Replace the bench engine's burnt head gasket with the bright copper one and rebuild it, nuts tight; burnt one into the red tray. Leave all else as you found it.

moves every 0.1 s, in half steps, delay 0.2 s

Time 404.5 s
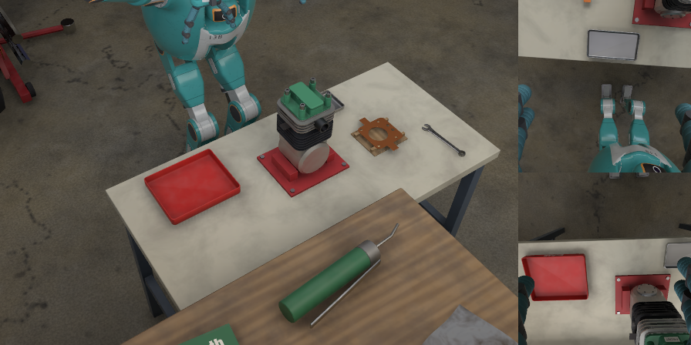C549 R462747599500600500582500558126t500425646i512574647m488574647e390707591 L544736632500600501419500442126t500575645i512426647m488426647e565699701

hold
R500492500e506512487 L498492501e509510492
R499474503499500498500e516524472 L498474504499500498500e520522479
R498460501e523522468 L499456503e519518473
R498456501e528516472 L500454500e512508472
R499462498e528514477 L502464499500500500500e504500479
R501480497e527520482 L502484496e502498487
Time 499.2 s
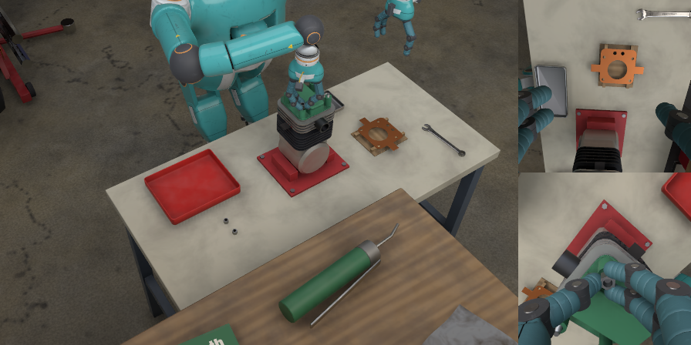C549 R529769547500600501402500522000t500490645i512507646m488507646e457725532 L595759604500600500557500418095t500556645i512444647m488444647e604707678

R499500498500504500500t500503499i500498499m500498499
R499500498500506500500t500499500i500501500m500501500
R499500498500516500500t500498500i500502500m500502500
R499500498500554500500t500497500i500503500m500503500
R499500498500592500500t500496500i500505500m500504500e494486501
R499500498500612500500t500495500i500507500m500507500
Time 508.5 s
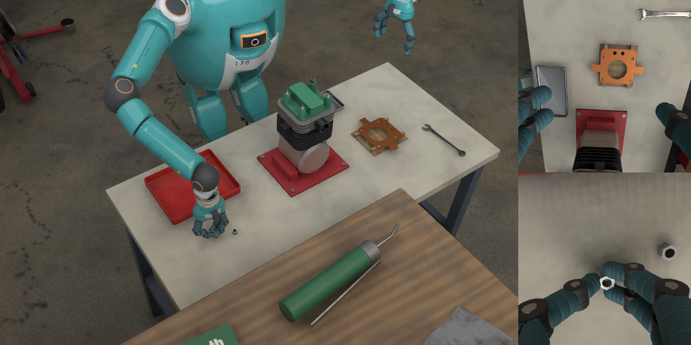C549 R467839489500600501583499556001t500489645i512507646m488506646e412749531 L594759604500600500557500418095t500556645i512444647m488444647e604707678

R500500500t500499500i500502500m500501500
Rt500497500i500503500m500503500
Rt500496500i500503500m500504500
Rt500491500i500510500m500511500
Rt500490500i500511500m500512500
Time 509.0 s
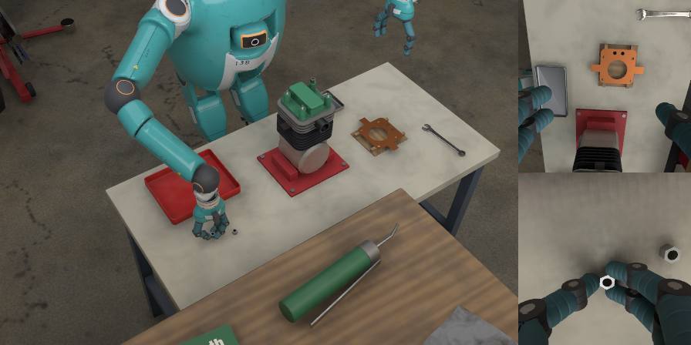C549 R467840490500600501583499556006t500486645i512510646m488509646e412750531 L595759604500600500557500418095t500556645i512444647m488444647e604707678

Rt500490500i500508500m500508500
Rt500495500
Rt500500501
Rt500501500i500499500
Rt500505499i500496499m500496499
Rt500510497i500491498m500492498
Rt500512496i500491497m500491497
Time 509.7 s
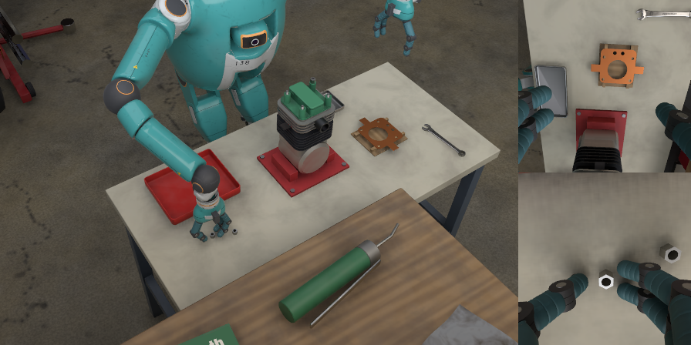C549 R467840490500600501583499556026t500476646i512519646m488519646e412750531 L594759604500600500557500418095t500556645i512444647m488444647e604707678

Ri500494498m500494498
R501492502500504500500t500496502i500504502m500504502
R503474505500514500500t500494504i500507503
R507448508500530500500i500506502
R511422512500544500500m500503501
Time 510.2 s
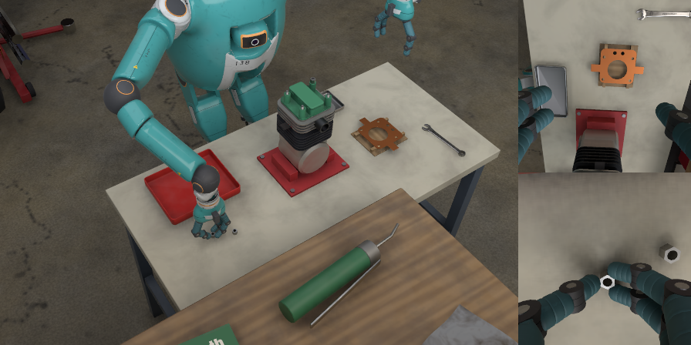C549 R467839490500600501583499555007t500487642i512511644m488511644e412750531 L594759604500600500557500418095t500556645i512444647m488444647e604707678

R518400520500558500500e488446503
R524386530500570500500e489440504
R533384541501576502500e494444506
R541388551501576502500
R549392557500576500500
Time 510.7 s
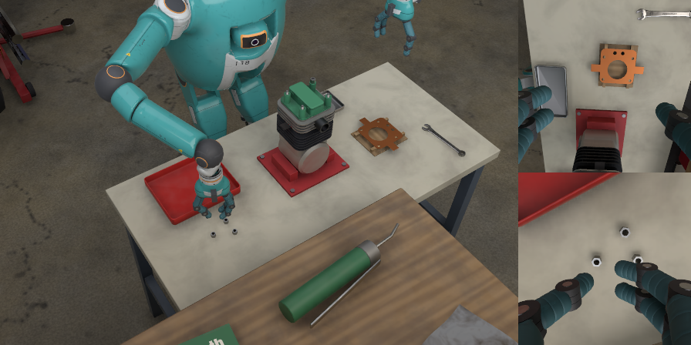C549 R471817494501600500599499514019t500481646i512517646m488517647e409738532 L594759604500600500557500418095t500556645i512444647m488444647e604707678

R552400562500576500500
R556400565502578499500
R556400565503578501500
R557402567503576501500
R559406570500578500500e547454498
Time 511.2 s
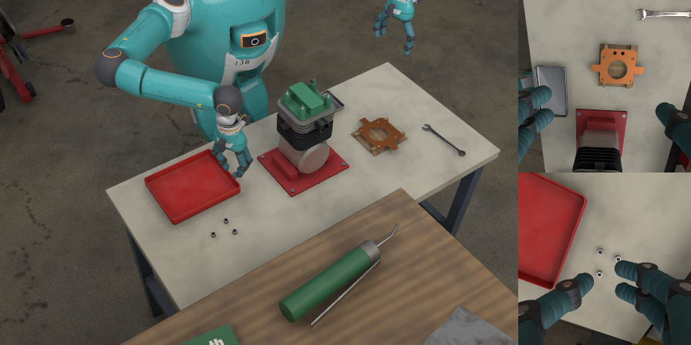C549 R483789510501600500584499446019t500481646i512517646m488517647e411727532 L594759604500600500557500418095t500556645i512444647m488444647e604706678

R563416574500580500500
R569434585500582500500
R576456592502582499500
R583478596502580499500e585470504
R585490599500578500500e593470509
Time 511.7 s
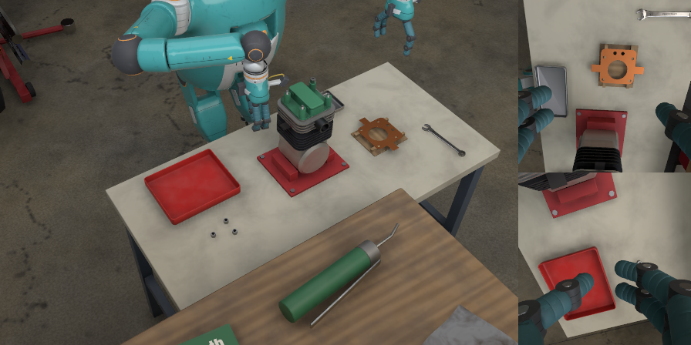C549 R500765530500600500527500404019t500481646i512517646m488517647e425717532 L594759604500600500557500418095t500556645i512444647m488444647e604707678

R585496601500578500500e596470519 Le502504499
R585502599502576499500e597474525
R585500599502576499500
R576498592502570499500
R566498580499560498500
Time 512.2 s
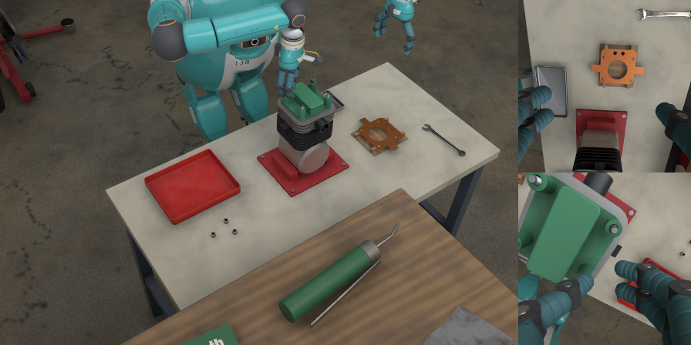C549 R522762557500600500457500410019t500481646i512517646m488517647e451709536 L595760604500600500557500418095t500556645i512444647m488444647e604707678

R545506555499544498500e551478533
R524516530502528499500e526476525
R509522511502516499500e507484512
R503524501e501498502
R500522500e500500500
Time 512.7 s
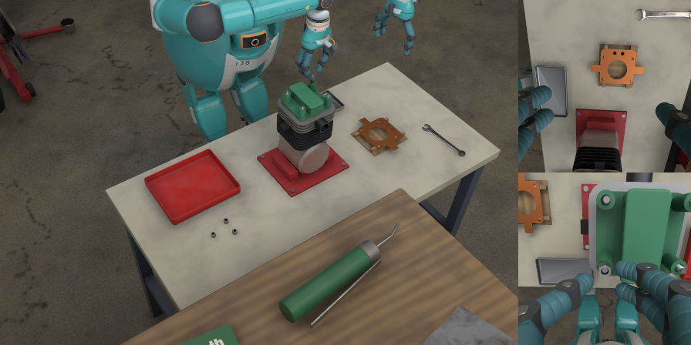C549 R537763575500600500421500439019t500481646i512517646m488517647e468703545 L595759604500600500557500418095t500556645i512444647m488444647e604707678

R499520498e500500500
R500516500e500500500
hold
hold
hold
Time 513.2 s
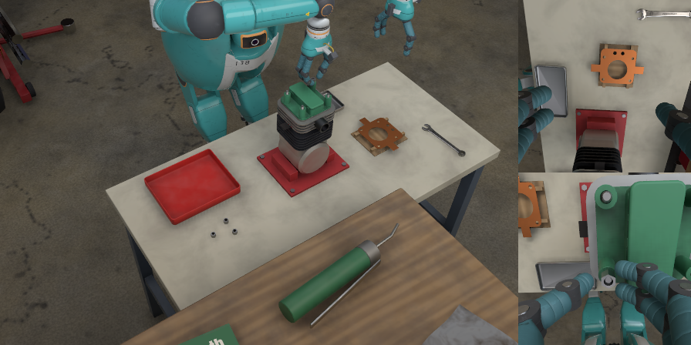C549 R537769575500600500419500442019t500481646i512517646m488517647e468702545 L594759604500600500557500418095t500556645i512444647m488444647e604707678

R499500498t500505500i500496500m500496500
R497502499t500506500i500495500m500495500
R497502499t500506500m500495500
Rt500506500i500495500m500495500
Rt500506500i500495500m500495500
R500500500500498500500t500501499i500495500m500495500
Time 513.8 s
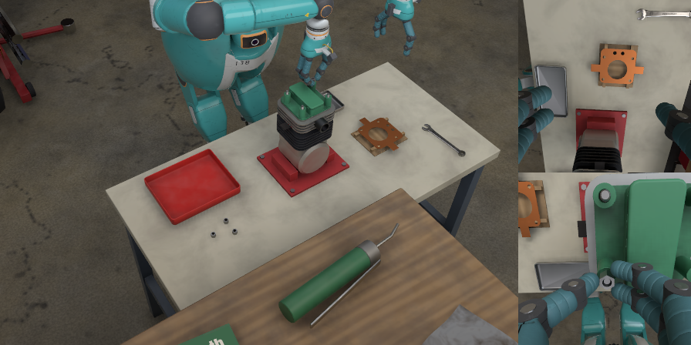C549 R537769575500600500419501441009t500487646i512513646m488513647e468702545 L594759604500600500557500418095t500556645i512444647m488444647e604707678

R500500500500488500500t500500499i500495500m500494500
R500500500500472500500i500499500m500494500
R500500500500436500500t500508497i500497498m500496498
R500500500500400500500t500514495i500495497m500494496e501520490
R500500500500384500500t500517493i500491496m500492495
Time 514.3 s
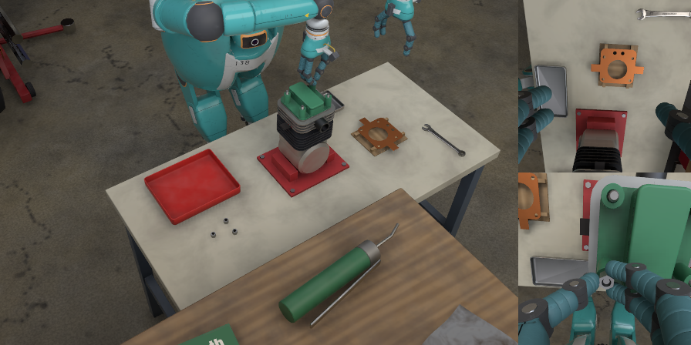C549 R537769575500600500429500430004t500487646i512509647m488508648e468703545 L594759604500600500557500418095t500556645i512444647m488444647e604707678

R499500498499380498500t500511495i500493497
R498500497499380498500t500511495i500492497e498522489
R498500497500380500500t500512495m500493497
R500500496500380500500t500513494
R500500496500380500500e502524492
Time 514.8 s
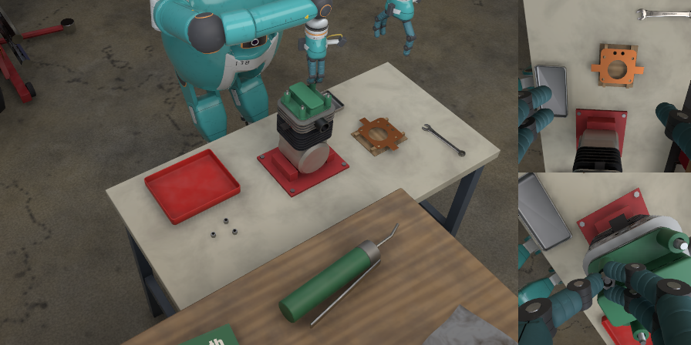C549 R536769575501600500538500408000t500491645i512508646m488506646e469710541 L594759604500600500557500418095t500556645i512444647m488444647e604707678

R500500496499380498500
R501500495499380498500
R501500495498380501500e504520495
R504500495498380501500
R504500495500380500500e502516496
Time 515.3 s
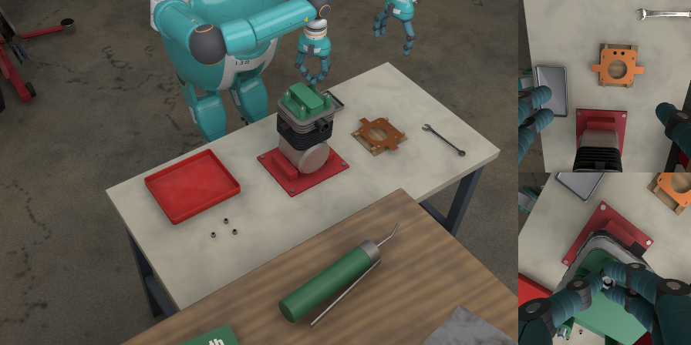C549 R535769575501600501598499482000t500491645i512508646m488507646e469716539 L594759604500600500557500418095t500556645i512444647m488444647e604707678

R504500495500380500500
R505500497499380498500
R505500497499380498500
R503500498500380500500e503514498
R504502500500380500500
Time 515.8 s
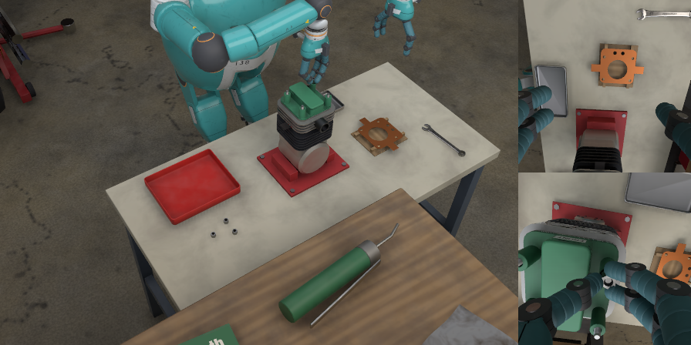C549 R536769574501600500560499580000t500491645i512508646m488507646e470721539 L594759604500600500557500418095t500556645i512444647m488444647e604707678

R504500500500380500500
R503500501500378500500e507514500
R503502501497378499500
R501500502497380499500e501496502
R501500502500380500500e499486503
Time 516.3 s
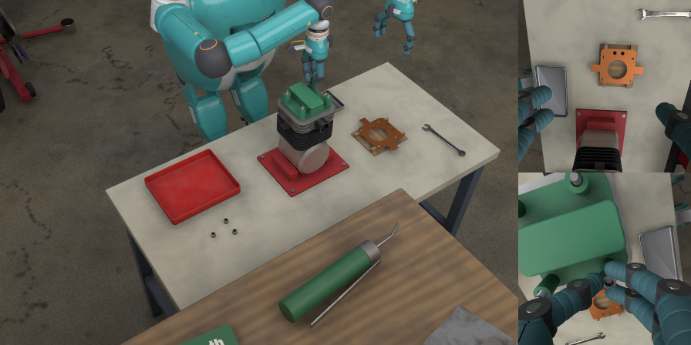C549 R537769574501600501455500589000t500491645i512508646m488508646e472725538 L595759604500600500557500418095t500556645i512444647m488444647e604707678

R499502503500388500500
R498502501500428500500i500490495m500493497
hold
hold
hold
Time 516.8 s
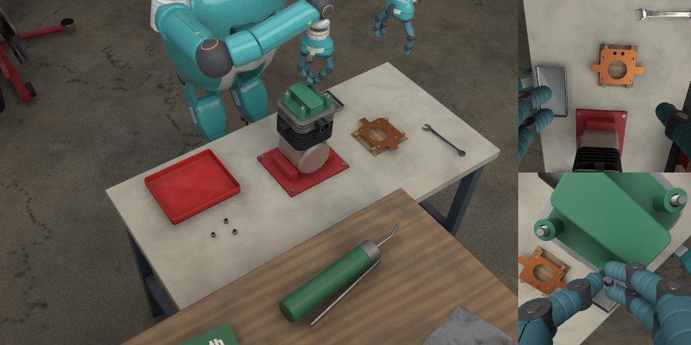C549 R537769574501600501403501523000t500491645i512508646m488508646e472725539 L595759604500600500557500418095t500556645i512444647m488444647e604707678

Rt500507497i500495498m500496499
Rt500501500i500500501m500499500
R497500499500506500500t500498500i500501500m500502500
R497502499500516500500t500497500i500503500m500503500
R498502497500554500500t500497499i500504499m500504499
R498500497500594500500t500495499i500507500m500507500e493484500
R499500498500614500500t500495499m500507500
R499500498500616500500t500496500m500506500
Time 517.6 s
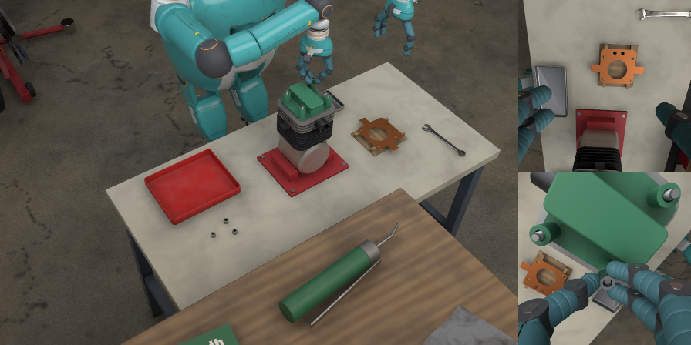C549 R537769574501600501413500548007t500487645i512511646m488511646e472724538 L594759604500600500557500418095t500556645i512444647m488444647e604707678

R497498499501616502500m500502500e495478503
R498500501502616499500
R500500500500618500500
R498500501501618502500e495482503
R498500501502618499500
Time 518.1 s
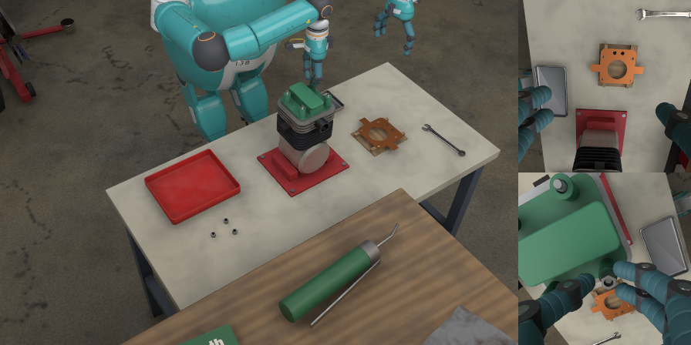C549 R536769574501600500490500600017t500483645i512516646m488517646e470720539 L594759604500600500557500418095t500556645i512444647m488444647e604707678

R498500501500616500500
R498500501500616500500e497476506
R499500503500618500500
R499498503502618499500
R499500503502618499500e494478506
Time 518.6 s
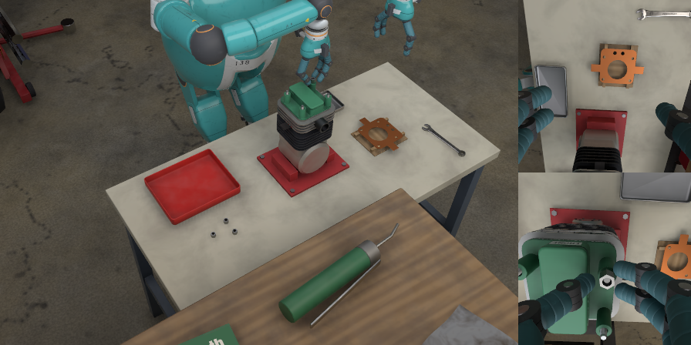C549 R536769574500600500583500556017t500483645i512516646m488517646e469715540 L594759604500600500557500418095t500556645i512444647m488444647e604707678

R501500502500618500500
R501500502500616500500
R501500502500616500500e498476508
R501500502500618500500
R501498502502618499500e495472512
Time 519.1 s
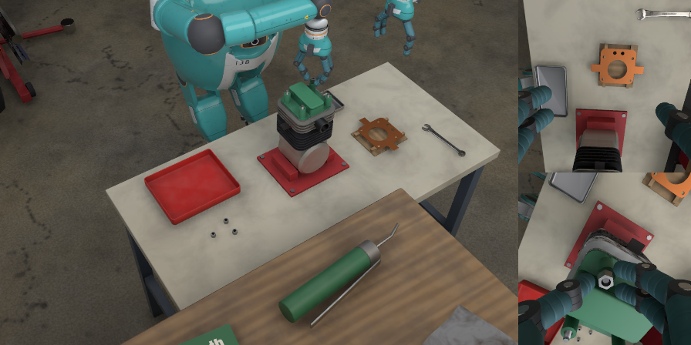C549 R536769575501600500588499452017t500483645i512516646m488517646e468709542 L594759604500600500557500418095t500556645i512444647m488444647e604707678

R503502501502618499500
R503500501500616500500e497470515
R503498501500618500500t500503500i500497500m500497500
R503500501500618500500t500504500i500496500m500496500
R502500499500608500500t500504500
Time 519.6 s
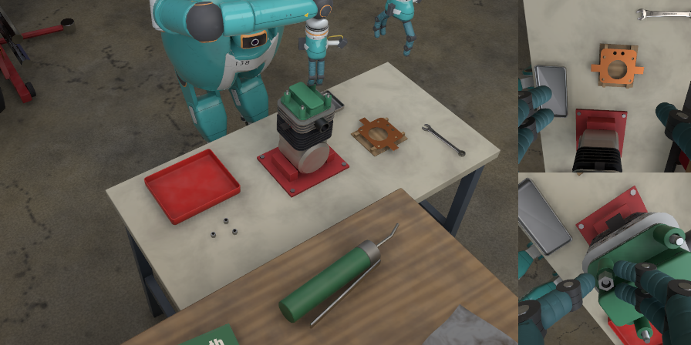C549 R536769575501600500499500400017t500483645i512516646m488517646e468702545 L595759604500600500557500418095t500556645i512444647m488444647e604707678

R500500500500568500500t500504500i500496500m500496500
R500500500t500504500i500496500m500496500
R500500500500494500500t500504500i500496500m500496500e496496500
R500500500500472500500t500499500i500496500m500496500e499502498
R500500500500436500500t500499500i500495500m500495500
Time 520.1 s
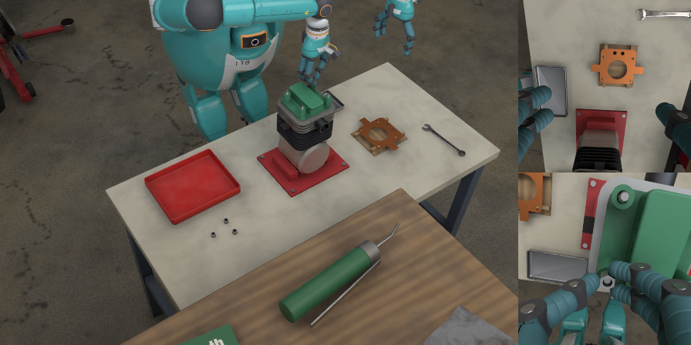C549 R537769575501600500432500427007t500488645i512511646m488512646e468698548 L594759604500600500557500418095t500556645i512444647m488444647e604707678

R497500499500404500500i500501500m500495500
R497500499500388500500i500501500m500494500e498524485
R500500500500384500500t500504499i500497499m500498499
R500500500500384500500t500509496i500492497m500495497
R500500500500384500500t500514494i500488495m500492495e500522488
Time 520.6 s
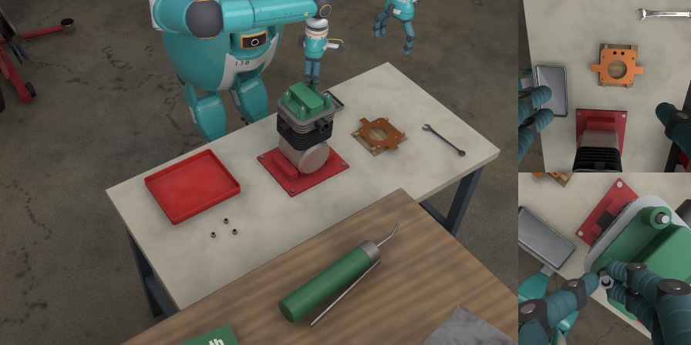C549 R536769575501600500501500400005t500486646i512510647m488508647e468703544 L594759604500600500557500418095t500556645i512444647m488444647e604708678

R499500498500384500500m500490495
R499500498500384500500i500491496m500492496
R501500497500384500500m500493497
R501500497500384500500e502522492
R501500497499384498500
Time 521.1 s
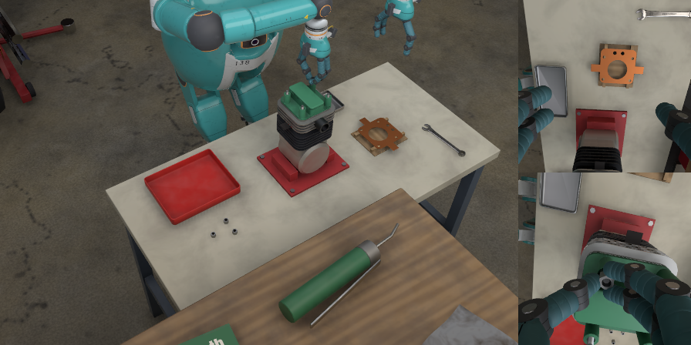C549 R536769575500600500582500443001t500489645i512507646m488506645e468709542 L594759604500600500557500418095t500556645i512444647m488444647e604707678

R501498497499384498500
R501500497498384501500e504518495
R501500497498384501500
R501498497500384500500
R502500496500386500500e505518497
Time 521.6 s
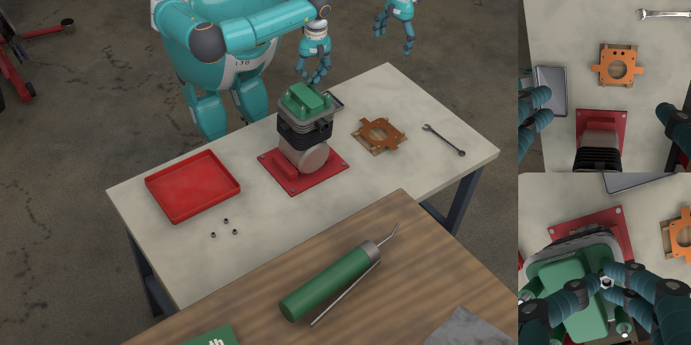C549 R536769574501600500589499545000t500489645i512507646m488505645e469715540 L594759604500600500557500418095t500556645i512444647m488444647e604707678

R503500498498384501500
R502500499498384501500i500489496m500494498
R502500499500384500500e502518496
R502500499500384500500
R502500499500384500500
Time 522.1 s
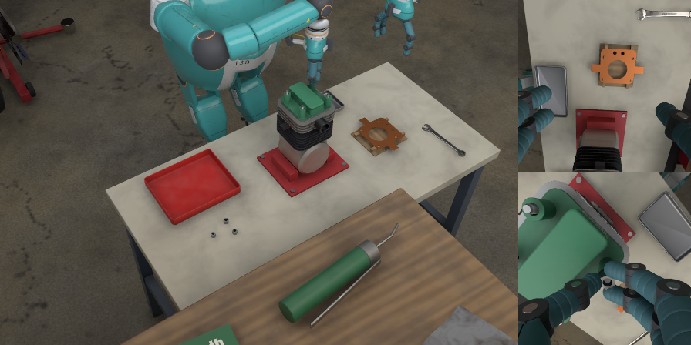C549 R536769574500600500504500600000t500489645i512508646m488506646e471720539 L594759604500600500557500418095t500556645i512444647m488444647e604707678

R502500499500384500500e504512500
R500500500499384498500
R500500500499392498500t500512495i500488495m500493497
R499500498498432501500
R499500498498474501500
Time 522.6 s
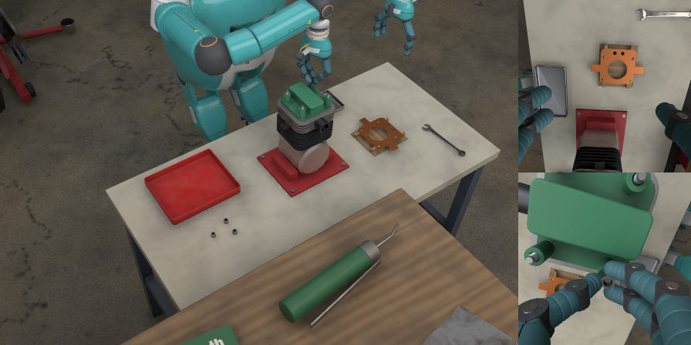C549 R537769574501600501414500551000t500490645i512508647m488506646e472724539 L595759604500600500557500418095t500556645i512444647m488444647e604707678

hold
hold
Rt500509496i500492496m500495498
R501500497500504500500t500503499i500497499m500498500
R501500497500506500500t500499500i500501500m500501500
R499500498500514500500t500498500i500502500m500502500
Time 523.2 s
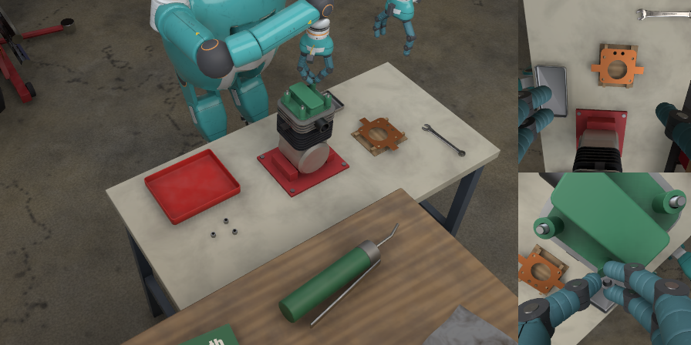C549 R537769575500600500403500522000t500489645i512507647m488506646e473726539 L594759604500600500557500418095t500556645i512444647m488444647e604707678

R498502497500554500500t500497500i500503500m500503500e495488499
R498502497500594500500t500496500i500504500m500504500
R498500497500614500500t500494500i500508500m500508500
R499500498500618500500t500497500i500508500m500508500e491482501
R499500498500618500500i500505500m500507500
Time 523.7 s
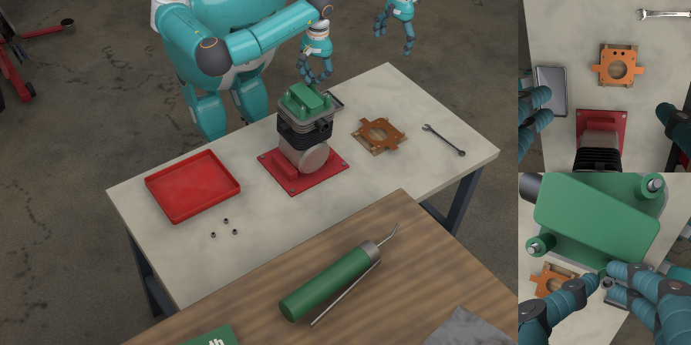C549 R537769574500600500424500565009t500485646i512511647m488511647e472723539 L594759604500600500557500418095t500556645i512444647m488444647e604708678

R498498501500618500500i500501500m500503500
R498502501502618499500m500499500e494484501
R498500501502618499500m500498500
R498500501500618500500e493476504
R498500501500618500500
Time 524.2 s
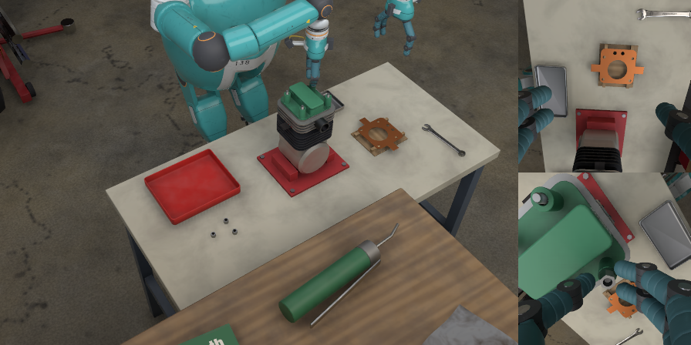C549 R536769574501600500512500599017t500483646i512517647m488518647e470720539 L595759604500600500557500418095t500556645i512444647m488444647e604707678

R498498501500616500500
R498500501503616501500e496480505
R499500503502618499500
R499500503500618500500
R501500502500618500500e498476508
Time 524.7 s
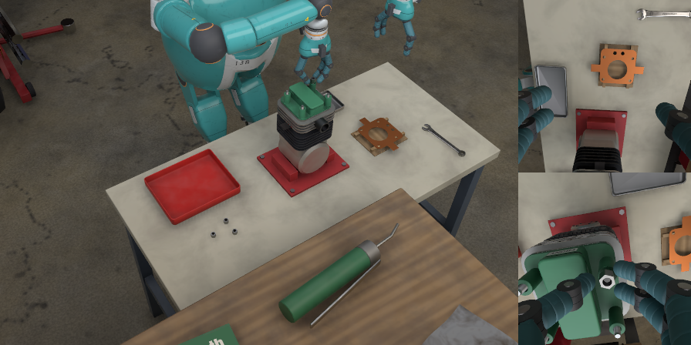C549 R536769574501600500593499536016t500483646i512516647m488516647e469714540 L594759604500600500557500418095t500556645i512444647m488444647e604707678

R501500502500618500500
R501500502500618500500e496472514
R501500502502616499500
R501500502502616499500
R501500502500618500500e497476511
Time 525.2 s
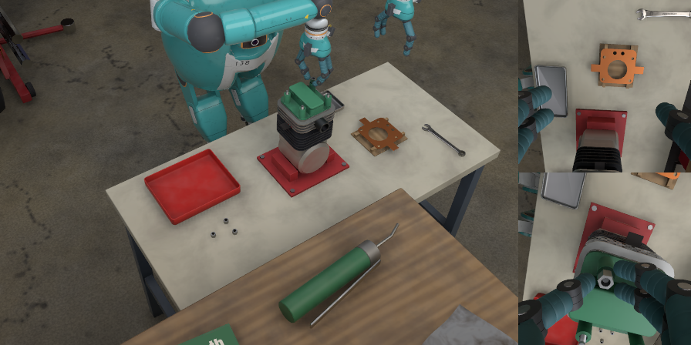C549 R536769575500600500575500434016t500483646i512516647m488516647e468708542 L594759604500600500557500418095t500556645i512444647m488444647e604707678

R503500501500618500500
R503500501500618500500t500504500i500495500m500496500e498468517
R503500501500618500500t500505500m500495500
R503498501500610500500t500505500i500495500m500495500
R502500499502568499500t500505500i500494500m500495500
